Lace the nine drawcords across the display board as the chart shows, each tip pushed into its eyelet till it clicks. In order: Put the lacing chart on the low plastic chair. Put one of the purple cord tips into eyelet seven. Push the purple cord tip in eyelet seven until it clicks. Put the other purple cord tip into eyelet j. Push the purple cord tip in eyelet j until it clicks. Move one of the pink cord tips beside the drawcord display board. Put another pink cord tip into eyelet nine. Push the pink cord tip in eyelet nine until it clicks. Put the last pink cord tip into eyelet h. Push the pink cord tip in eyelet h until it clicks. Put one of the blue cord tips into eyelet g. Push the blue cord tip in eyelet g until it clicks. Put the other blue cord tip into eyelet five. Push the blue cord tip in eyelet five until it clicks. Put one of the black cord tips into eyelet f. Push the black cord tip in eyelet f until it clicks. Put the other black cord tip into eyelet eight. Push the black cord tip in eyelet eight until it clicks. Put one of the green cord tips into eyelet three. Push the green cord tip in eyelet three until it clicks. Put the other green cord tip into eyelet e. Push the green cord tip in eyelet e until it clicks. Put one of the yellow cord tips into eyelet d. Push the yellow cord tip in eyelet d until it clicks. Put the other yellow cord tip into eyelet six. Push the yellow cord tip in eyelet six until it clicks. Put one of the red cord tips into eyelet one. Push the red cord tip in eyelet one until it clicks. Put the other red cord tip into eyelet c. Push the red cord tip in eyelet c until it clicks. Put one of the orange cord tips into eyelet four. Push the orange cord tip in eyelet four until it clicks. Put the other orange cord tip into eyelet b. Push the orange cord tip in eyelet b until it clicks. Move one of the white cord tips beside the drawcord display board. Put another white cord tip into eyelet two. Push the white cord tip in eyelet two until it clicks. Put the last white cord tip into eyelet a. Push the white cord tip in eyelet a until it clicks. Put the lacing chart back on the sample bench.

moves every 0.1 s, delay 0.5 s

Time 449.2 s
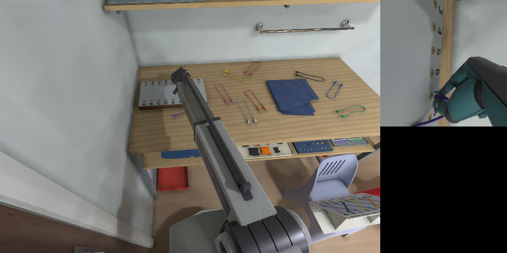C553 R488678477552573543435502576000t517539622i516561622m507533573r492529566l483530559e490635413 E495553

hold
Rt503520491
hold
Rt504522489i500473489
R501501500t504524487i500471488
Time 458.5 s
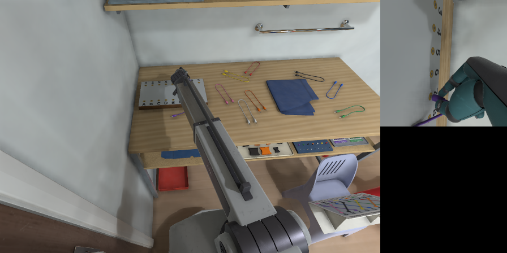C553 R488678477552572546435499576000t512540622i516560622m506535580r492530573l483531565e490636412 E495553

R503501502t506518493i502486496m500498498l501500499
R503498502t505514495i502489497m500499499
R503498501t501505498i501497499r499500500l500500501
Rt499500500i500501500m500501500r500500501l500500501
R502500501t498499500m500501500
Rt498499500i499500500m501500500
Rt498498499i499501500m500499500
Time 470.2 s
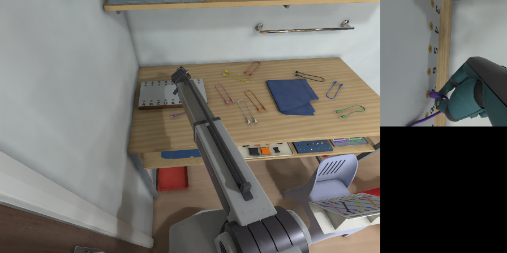C553 R489677477552572545435499576000t515543622i516560622m507536581r492529566l483531557e490634411 E495553

Rm501499496
R502510500
hold
Rm500499497
hold
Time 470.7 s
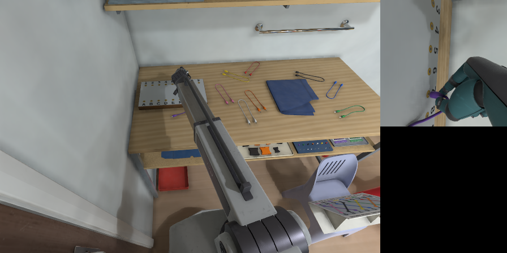C553 R489677477552572546435499576000t514544621i516560622m506536578r492528564l483531556e490635411 E495553

hold
R502509501
R502508502m500499497
R502507501
R502507499
R503508498
hold
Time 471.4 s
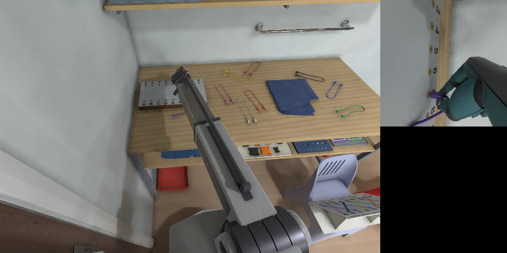C553 R489677477552572546435498576000t513544621i516560622m506536575r492528564l483531556e490635412 E495553

R504507500
R504508501
R504508501
R503508502m501498498
R502508501
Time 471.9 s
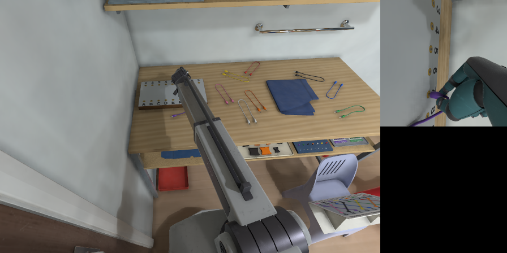C553 R489677477552572546435498576000t513545621i516560622m506535574r492528564l483531556e490635411 E495553

R501508499
R500508498
R501509498
hold
hold
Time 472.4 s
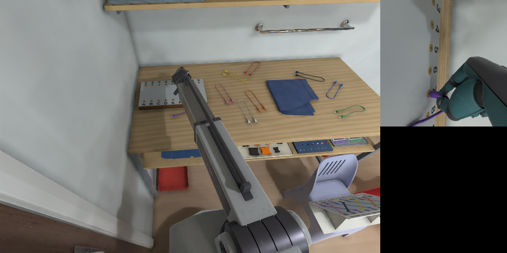C553 R490678478552572546435499576000t512548620i516558621m507535573r492528564l483531556e491636412 E495553

R500502498t507521489i505475490m500499499r500501500l500500502
R500496498t505507496i502487496m500499505r499501505l501499505
R500496498t503489501i500501500m500499509r499503508l500500509
Rt502483502i499506501m500501509r499502510l499502513
Rt502482502i499508501l499502510
Ri499506501m500503505r500500505
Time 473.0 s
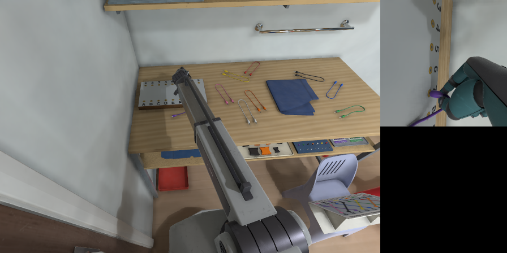C553 R489678478552572546435499576000t512548619i516558621m506535573r492529564l483531556e491635412 E495553

Rt500496501m500501506r500500502
Rt500501500i500499500
Rm500500503
R499500500
R498500500t500502500
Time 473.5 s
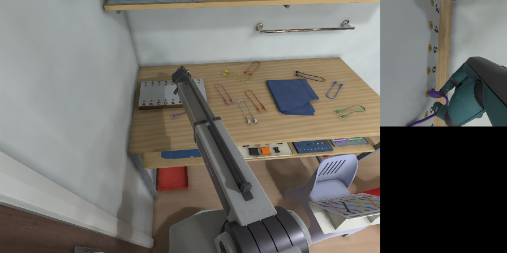C553 R489676477553572545435500576005t515530622i515565622m506536582r491531577l482532569e491634411 E495553

Rt500504500i501496499
R500500501i501495499
Rt499504500i500498499
Rt500503500i499507501
Rt500503500i499508501
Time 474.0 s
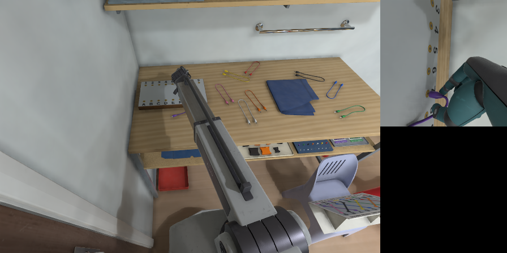C553 R489676477553572545435500576004t515531622i515564622m506536587r491531578l482532570e490634411 E495553

Rt500504500i499508501
hold
Rt500504500
Rt500504500
hold
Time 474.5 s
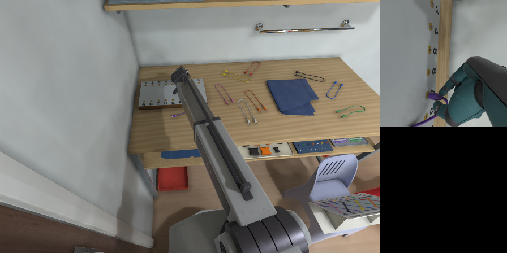C553 R488676477553572545435500576000t515537622i515566623m506536587r491531578l482532570e490634411 E495553

Rt500504500
Rt500501499i500499500
Rt500504498i501495500m500498497r500499497l501500499
Rm500498496r500499496l501500497
Rm500498496r500499496l501499496
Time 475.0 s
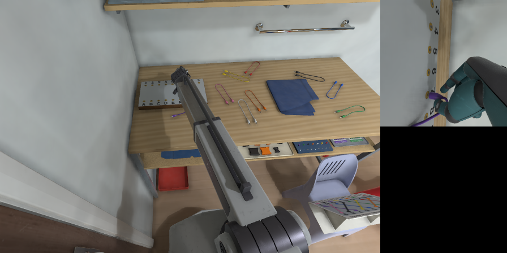C553 R488676477553572545435500576000t515540622i515570623m506537587r491531578l482532570e490634411 E495553

Rt500504499i500498500m500498496r500499496l501499497
Rt500505499i500498500m500498496r500499496l501500497
Rm500498496r500499496l501500498
Rt500506499i500498500m500498496
Rt501513495i501490498m501498496
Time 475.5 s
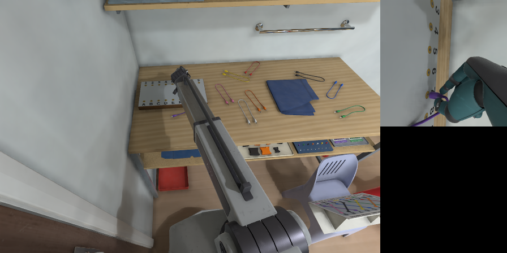C553 R488677477553572545435500576000t516541621i516565623m506536585r492530575l482531566e490634411 E495553

Rt501514494i501489497m501498496r500500496l501500498
Rt501514494r500499496l501500496
R502500500t501516494i502489497m500498496r500499496
Ri502488497r500499496l501500497
Rt501516493i502487497m500498496r500500496l501500497
R501501500t501517493
R501502500i502486496m501499496r500500497
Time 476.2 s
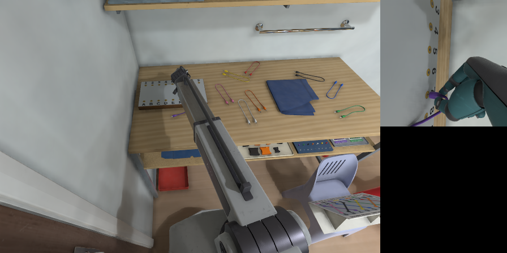C553 R488676477553572545435500576000t516543622i516562622m506536583r492529570l483531562e490634411 E495553

R501503500t501519491i502484495r500500497
Rt502521489i503481494m500499496
R502504501t503524488i504478493
R502505501t503526486i504475492m500499496
Rt504528484i505472490
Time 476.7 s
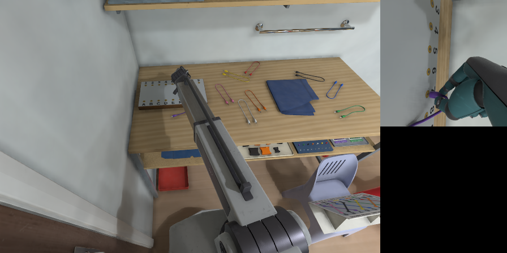C553 R489676477553572545435500576000t516544622i516562622m506536582r492528565l483531557e490634411 E495553

R502506500i503471489m501499496
R502508500t503529484i501471489m501499496
R502507500m501499496
R502507500
R502508500
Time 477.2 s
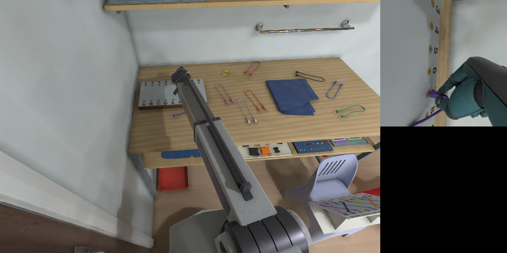C553 R489677477552572546435499576000t516546621i520563623m506537580r492528564l483531557e490635411 E495553

R502507501
R502505501
hold
hold
R502502501t505526485i505473490m500499498r499501500l500500502
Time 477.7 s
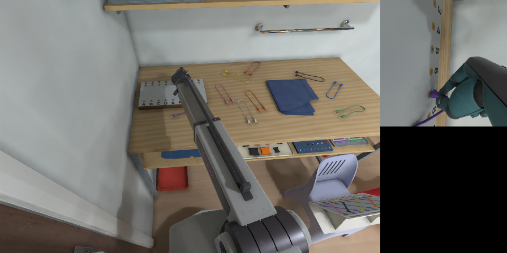C553 R489678477552572546435499576000t514546622i516563622m506537579r492528564l483531557e490636411 E495553

R502500501t503510494i503484496m500498502r499500503
Rt501492499i501497499m500499503r499501507l500500508
R501500500t500486500i500502500m500499507r500501507l499501512
R500496498t499485500r500501505
R498490496499500500500t499490501i499502500m500500505r500501503
R496483492498501502500t500496500r500501503l501501503
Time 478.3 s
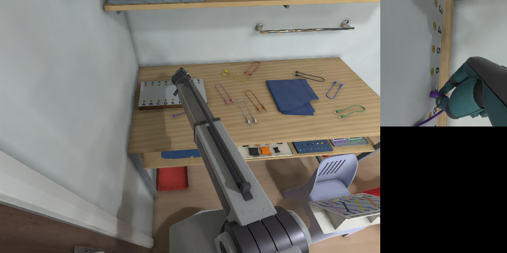C553 R489678477552572545435499576000t515545622i516563622m506537579r492529565l483531557e491636411 E495553

R495480488496501505500t500500501r499501503l501501502
R497482484493502509500t500501500r499501503l501501502
R500487482490504511500
R501491481489504513500r500501502
R502494481489504514500
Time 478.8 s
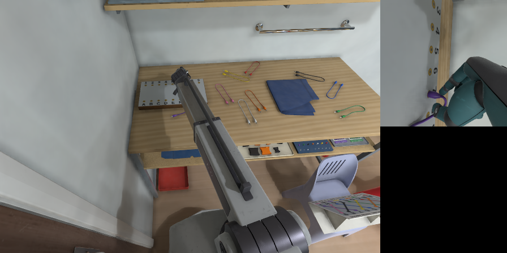C553 R488675475552573544435500576005t515530622i515564623m506536586r492530574l481531568e490631409 E495553

R503496481489504514500
R504498482489504514500
R504499482489504515500
R504500482489504515500
R505500482489504515500
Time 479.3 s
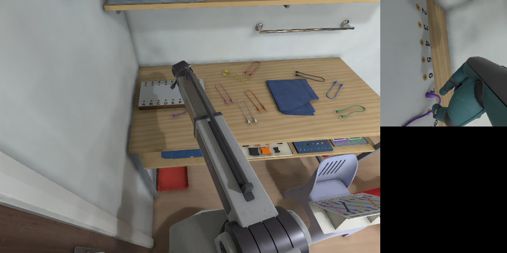C553 R486668465539587529440500580004t515531622i515565623m506536587r491531578l481532571e494620406 E495553

R504500483490504515500
R505501483490504515500
R505502482490504515500
R505502482491504515500
R505502482491504515500
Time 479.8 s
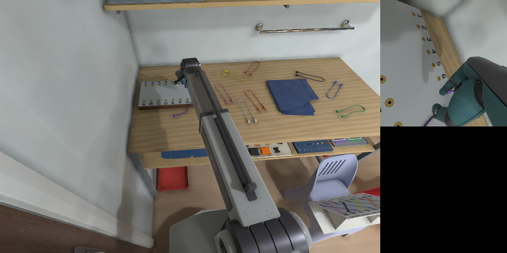C553 R487668454515598508446501584004t515531622i515565623m506536587r491532578l482532571e505616403 E495553

R505502482491504516500
R505502482491504516500
R504503482491504515500
R504504482492504516500
R504505481492504516500
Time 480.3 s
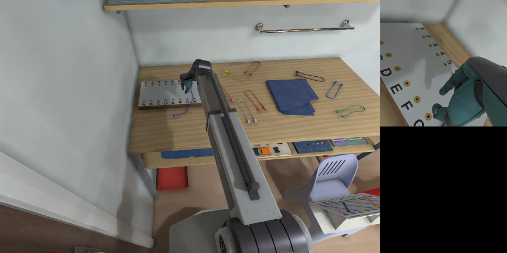C553 R488668443487599491452502588004t515531622i515565623m506536587r491532578l482532571e516618400 E495553

R503507481492504516500
R501509481493504515500
R500513481493504514500
R498517484495503512500
R496519488497502509500
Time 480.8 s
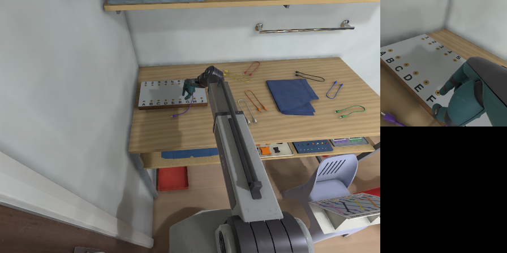C553 R489670432457588478459502591004t515531622i515565623m506536587r491532578l482532571e527625393 E495553

R495517493498501504500
R496513497499500501500
R498507500
hold
hold
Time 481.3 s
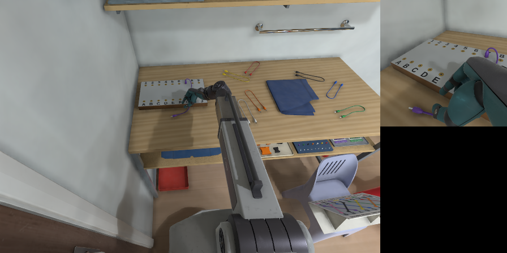C553 R487676422435571473464503593004t515531622i515565623m506536587r491532578l482532571e533638385 E495553

hold
R495503498
R488506496
R482509494500499500500
R480512493
R483513494
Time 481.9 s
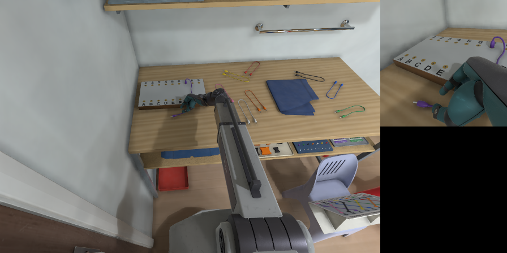C553 R485680420433569472465503593004t515531622i515565623m506536587r491532578l482532571e532642385 E495553

R487512495
R493509497
R497505499
R499503500500499500500
hold
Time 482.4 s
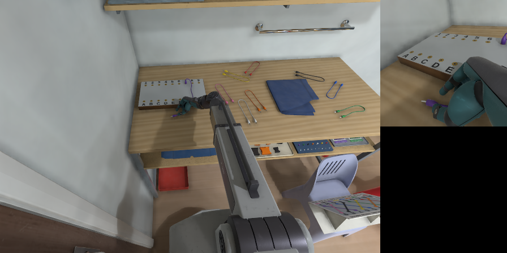C553 R477685417434569472464503593004t515531622i515565623m506536587r491532578l482532571e525646382 E495553

hold
hold
hold
Rt499499501
hold
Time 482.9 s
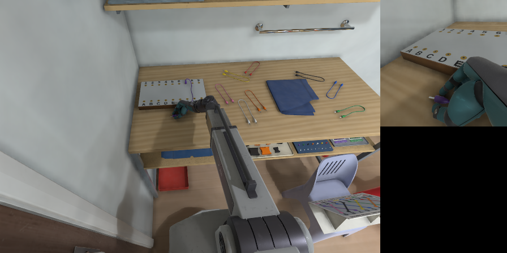C553 R474688416434569471463503593004t516531622i515565623m506536587r491532578l482532571e523648382 E495553

R501501501
hold
Rt498501500i500498500
R500501500t499505500i501495499
hold
Rt499505500
Rt498505500i499503501
Rt498505500
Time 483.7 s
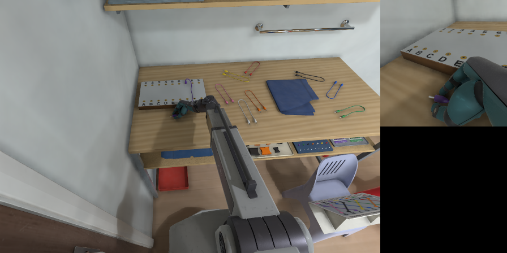C553 R474688416434569471463503593004t516531622i515565623m506536587r491532578l482532571e523648382 E495553

R500502501t498506499
Rt498507499i500498500
R500501501i501496499
Rt498502499i500499500
Rt498506497i501494499m500499498r500499498l501500499
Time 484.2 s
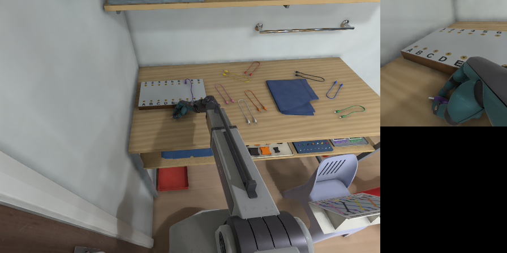C553 R474688416434569471463503593000t517536623i516562622m506536587r491532578l482532571e523648382 E495553

Rt499509496i501492499m500498496r500499496l501499496
Rm500498496l502499496
Rm500498496r500499496l502499496
Rm500498496r500499496l502500496
Rm500498496r500499496l501499496
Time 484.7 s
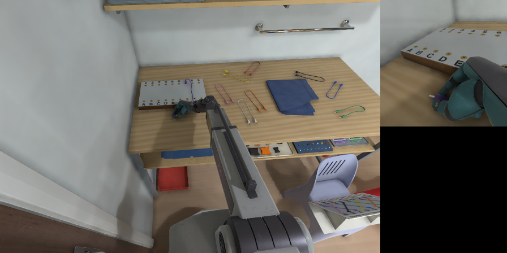C553 R474689416434569471463503593000t517539623i516563622m506536587r491532578l482532571e523648382 E495553

Rm500498496r500499496l501499496
Rm501499496r500499496l501500497
Rm501499496r500499496
Rm501499496r500499496l500501498
Rm500499496r500500496
hold
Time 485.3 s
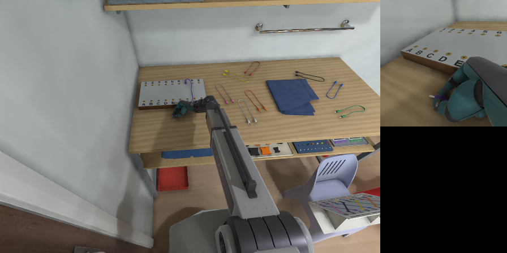C553 R474689416434569471463503593000t517539622i516561622m506533580r492529571l484530561e523648382 E495553

R501499501m500499496r500500497
hold
R500497500t499508497m500500497r500500497
R500495500t499506498i501496499m500501500r500501499l501500502
R501492501m500501502r500501501l501500503
R501488501500501500500r499501502l500500504
R504481502500502500500i500496499m500500503r499500502
R509476504501504501500
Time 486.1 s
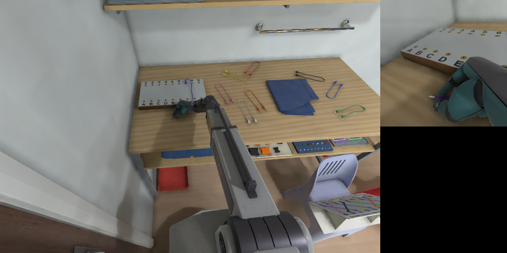C553 R474688416434569471463503593000t517540622i516561622m507532575r492529567l483531559e523648382 E495553

R516475508503509501500
R523478511504513502500
R526482513505515502500
R527487514505515501500
R527491514505515501500t500507497l501500502
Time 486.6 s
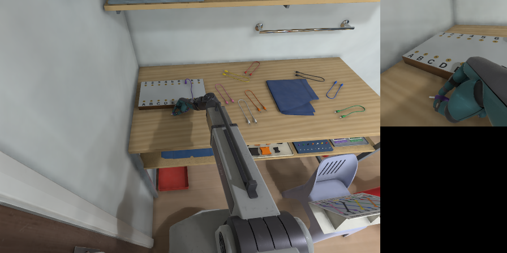C553 R475681416433570473465503594000t516539622i516562622m507533576r492530570l483531562e524641380 E495553

R527494513506515500500t501508497i501494499m500500501r500500498l501500501
R526497512506516500500t501509497m500500499r500500497l501500500
R526500512505516500500i501493499m500500498l501500499
R525504511505515500500t500509497r500500496l501500498
R522509510505513499500m500500498r500500496
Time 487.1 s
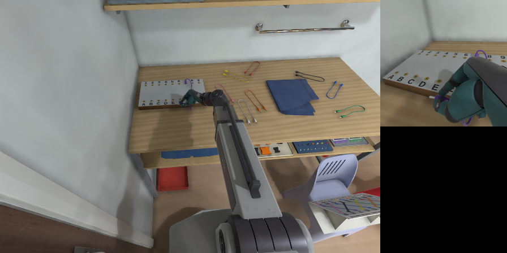C553 R488671424428569496489494599000t516539622i516562622m507533576r492530570l482531562e532635373 E495553

R516515508504510499500m500500498
R510520505502507499500
R505517503
R502512501t501508497i501494499r500500498
R501506501t500506498i500496499m500500501r500500499l501500502
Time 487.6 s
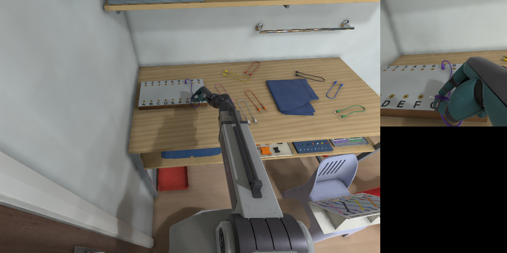C553 R502670431431568523517484597000t516540622i516562622m507533575r492529568l483531560e535638368 E495553

R500502501m500500503r500500501l501500503
hold
Rt501506498m500500503r499500502l500500503
hold
hold
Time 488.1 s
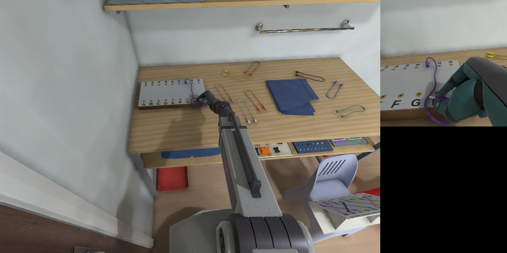C553 R506678433434568531525481595000t516540622i516562622m507533573r492529567l483531559e535645367 E495553

hold
R500500501
hold
R500500500
hold
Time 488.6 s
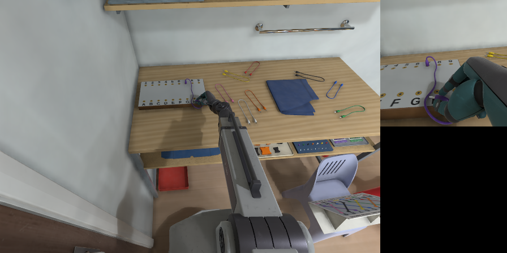C553 R506678433434568531525481595000t516539623i516562622m507533576r492529570l482530562e535645367 E495553

hold
R500505501
R501509502
R501509502
R501507501
R501506501
R501506502
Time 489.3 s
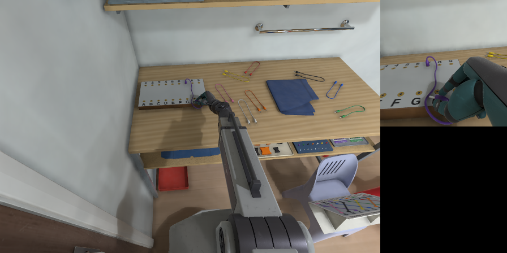C553 R505679433434568531525481595000t516539623i516562622m507533576r492529570l482530562e535645367 E495553

Rt498505498m500501502l501501502
Rt497505498
Ri501496499r500501500
hold
R500503501500500500500t498507498i501494499m500500501l501500502
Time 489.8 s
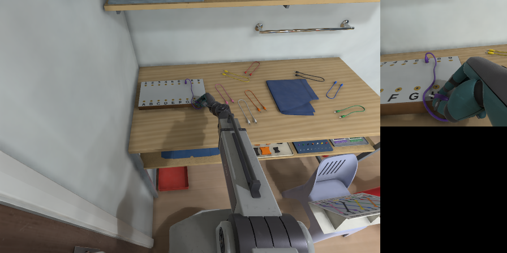C553 R506682434434568531525481595000t518540622i516563622m507533577r492529570l482530562e535648368 E495553

Rt498511496i501489498m500499499r500499498l501500500
R500501501t499513495i502487497m500499496r500499496l501500497
R500499501
R500497501m500499496r500499496l501500497
R500491501t500512495i501490497m500499496r500500496l501500497
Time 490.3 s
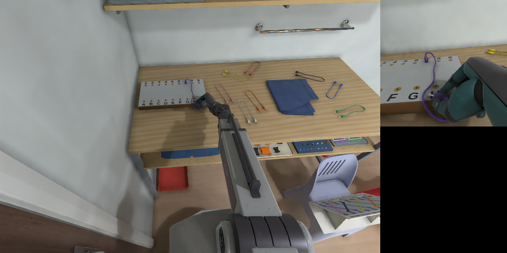C553 R506682434434568531525481595000t517540622i516563622m507534578r492530571l483531563e535648368 E495553

R500485502500500499500t500508497i500494499r500500496
R501477504499499497500t500507497i500495499m500500499l501500500
R500471507498497495500m500500502r499500500l501500503
R500468511497495491500i501493499r499500501
R500468515496494488500m500500503
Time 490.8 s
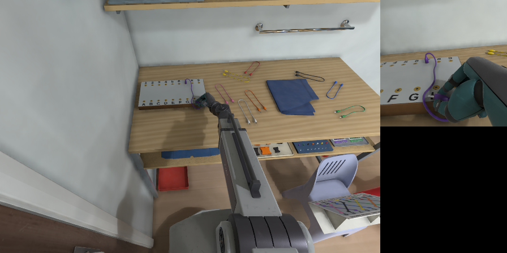C553 R506680434434568531525481595000t516539622i517562622m507533574r492529567l483531559e535647368 E495553

R500470517496494487500l501500503
R500473517496494486500t501507498
R500476517497493486500r500501500
R500478516497493486500
R501480515498493485500
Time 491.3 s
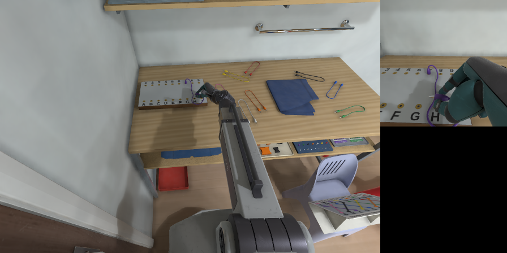C553 R506665438442578524516482597000t515539622i516562622m507533574r492529568l483531560e534630374 E495553

R503482514498493485500
R505485513499493485500
R506489513499492485500
R508492511500492485500
R510494510500492485500t501508497i500495499m500501501r500500499
